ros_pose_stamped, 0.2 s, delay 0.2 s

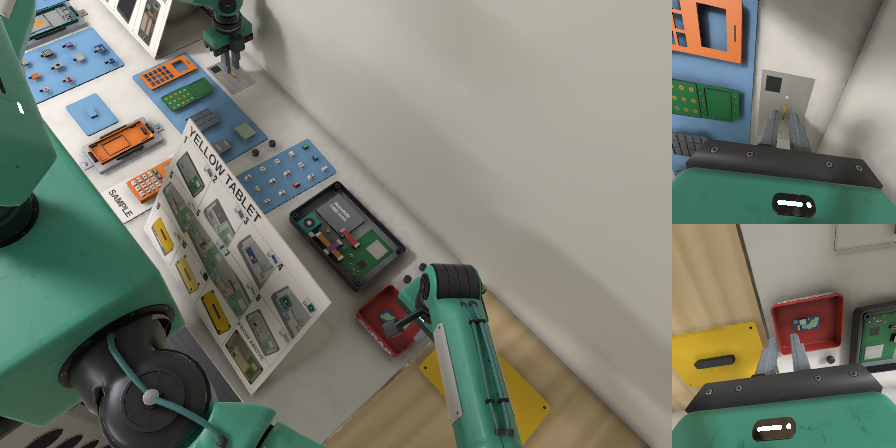R 477 -353 80, -1 0 -100, 0 100 0, 20. L 626 440 32, 0 0 -100, 100 0 0, 16. Base. Camera 114 -391 948, 40 30 -87, 74 -66 11
right_pose: {position: {x: 0.4766, y: -0.3533, z: 0.0803}, orientation: {x: -0.002, y: -1.000, z: 0.000, w: 0.006}}
right_gripper: {position: 0.0199}
left_pose: {position: {x: 0.6256, y: 0.4399, z: 0.0325}, orientation: {x: -0.706, y: -0.708, z: 0.001, w: 0.001}}
left_gripper: {position: 0.0159}
base: {forward: 0.0000, left: 0.0000, turn_left: 0.000}

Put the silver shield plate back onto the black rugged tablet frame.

right_pose: {position: {x: 0.4765, y: -0.3532, z: 0.0804}, orientation: {x: -0.002, y: -1.000, z: -0.001, w: 0.005}}
left_pose: {position: {x: 0.6264, y: 0.4388, z: 0.0205}, orientation: {x: -0.706, y: -0.708, z: 0.001, w: 0.001}}
base: {forward: 0.0001, left: 0.0000, turn_left: 0.000}
